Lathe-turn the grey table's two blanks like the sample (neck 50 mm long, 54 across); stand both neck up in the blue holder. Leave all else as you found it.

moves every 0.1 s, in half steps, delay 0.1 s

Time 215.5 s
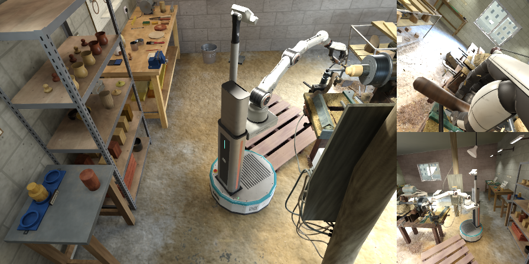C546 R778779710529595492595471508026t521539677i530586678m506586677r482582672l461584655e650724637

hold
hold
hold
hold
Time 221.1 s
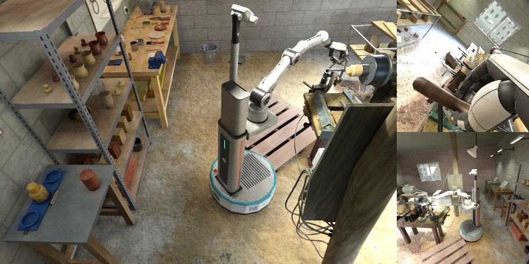C546 R778779709529595492595471507026t521538676i531586678m506586677r482582672l461584655e650724637

hold
hold
R500500487498500501500
hold
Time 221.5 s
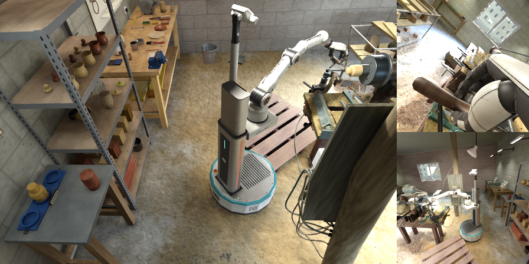C546 R778778709530595492595471507026t521539676i531586678m506586677r482582672l461584655e650724637

hold
hold
hold
Rt495527492i498486495
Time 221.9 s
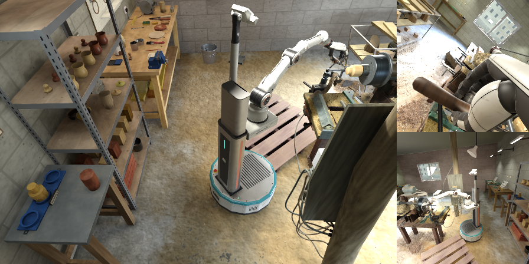C546 R778778709529595492596471507026t521539676i531586678m506586677r482582672l461584655e650724637

R503500487
hold
hold
hold
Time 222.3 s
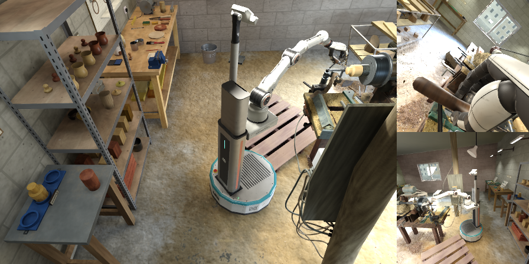C546 R778779709529595492596471507026t521538676i530586678m506586677r482582672l461584655e650724637

hold
hold
hold
hold
